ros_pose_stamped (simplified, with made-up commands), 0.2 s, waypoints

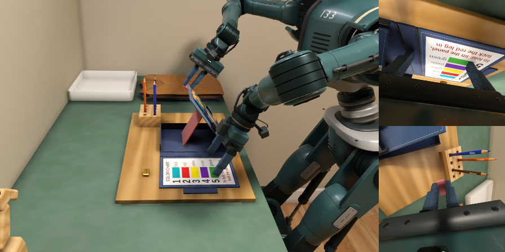R 459 -173 149, 58 2 -81, 81 -1 58, 16. L 403 135 31, 48 0 -87, 0 100 0, 109. Base. Camera 546 1025 545, -7 -91 -42, -100 6 3
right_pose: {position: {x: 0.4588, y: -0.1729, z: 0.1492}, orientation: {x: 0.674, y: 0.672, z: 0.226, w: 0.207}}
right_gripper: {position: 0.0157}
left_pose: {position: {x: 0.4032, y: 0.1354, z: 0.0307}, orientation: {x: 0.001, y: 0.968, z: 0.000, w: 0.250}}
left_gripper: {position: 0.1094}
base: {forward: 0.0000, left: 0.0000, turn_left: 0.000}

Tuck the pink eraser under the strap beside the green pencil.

right_pose: {position: {x: 0.4408, y: -0.1417, z: 0.1692}, orientation: {x: 0.828, y: 0.426, z: 0.328, w: 0.160}}
right_gripper: {position: 0.0089}
left_pose: {position: {x: 0.4023, y: 0.1368, z: 0.0242}, orientation: {x: 0.000, y: 0.970, z: 0.001, w: 0.243}}
left_gripper: {position: 0.1100}
base: {forward: 0.0001, left: 0.0003, turn_left: 0.000}
